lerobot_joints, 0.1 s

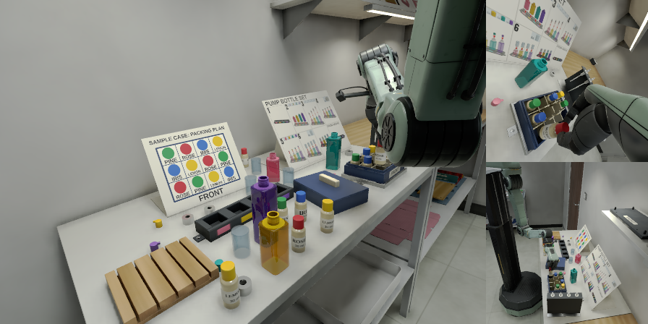R joints 30 3 110 -19 -78 3, 480 -310 151, -18 -21 -96, 76 -65 0, 8, tips 20 36 149, 21 73 150, 8 54 76, -13 52 68. Torso joints 786. Base. Camera -136 324 378, 91 -26 -33, -30 -95 -7
{"j1.pos": 30.3, "j2.pos": 3.2, "j3.pos": 110.2, "j4.pos": -19.4, "j5.pos": -78.2, "j6.pos": 2.8, "grip.pos": 7, "thumb_x.pos": 19.6, "thumb_y.pos": 36.4, "thumb_z.pos": 148.6, "index_x.pos": 21.0, "index_y.pos": 73.4, "index_z.pos": 150.0, "middle_x.pos": 8.3, "middle_y.pos": 54.3, "middle_z.pos": 76.0, "ring_x.pos": -13.4, "ring_y.pos": 51.8, "ring_z.pos": 67.9, "t1.pos": 785.8, "forward.pos": 0.0, "left.pos": 0.0, "turn_left.pos": 0.0}

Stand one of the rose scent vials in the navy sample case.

{"j1.pos": 30.2, "j2.pos": 2.3, "j3.pos": 106.9, "j4.pos": -20.1, "j5.pos": -74.0, "j6.pos": 4.3, "grip.pos": 0, "thumb_x.pos": 20.6, "thumb_y.pos": 48.8, "thumb_z.pos": 145.5, "index_x.pos": 23.1, "index_y.pos": 61.6, "index_z.pos": 147.0, "middle_x.pos": 8.3, "middle_y.pos": 54.4, "middle_z.pos": 76.1, "ring_x.pos": -13.3, "ring_y.pos": 51.9, "ring_z.pos": 67.9, "t1.pos": 785.8, "forward.pos": 0.0, "left.pos": 0.0, "turn_left.pos": 0.0}
